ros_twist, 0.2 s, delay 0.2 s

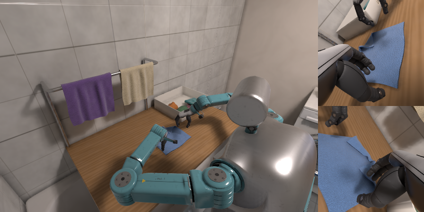R 542 -118 89, 3 2 -100, 85 52 4, 46, tips 15 16 125, 21 77 126, 4 77 126. L 507 96 73, 3 -4 -100, -66 75 -5, 46, tips 15 -16 124, 21 -77 125, 4 -77 125. Base. Camera 4 574 762, 64 -57 -51, -67 -74 -1

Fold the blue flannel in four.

right_twist: {linear: {x: -0.059, y: -0.010, z: -0.055}, angular: {x: 0.00, y: -0.02, z: 0.14}}
right_gripper: {position: 0.046}
right_thumb: {thumb_x: 0.000, thumb_y: 0.000, thumb_z: 0.000}
right_index: {index_x: 0.000, index_y: 0.000, index_z: 0.000}
right_middle: {middle_x: 0.000, middle_y: 0.000, middle_z: 0.000}
left_twist: {linear: {x: -0.005, y: -0.027, z: -0.031}, angular: {x: 0.04, y: 0.02, z: 0.18}}
left_gripper: {position: 0.046}
left_thumb: {thumb_x: 0.000, thumb_y: 0.000, thumb_z: 0.000}
left_index: {index_x: 0.000, index_y: 0.000, index_z: 0.000}
left_middle: {middle_x: 0.000, middle_y: 0.000, middle_z: 0.000}
cmd_vel: {linear: {x: 0.000, y: 0.000}, angular: {z: 0.00}}
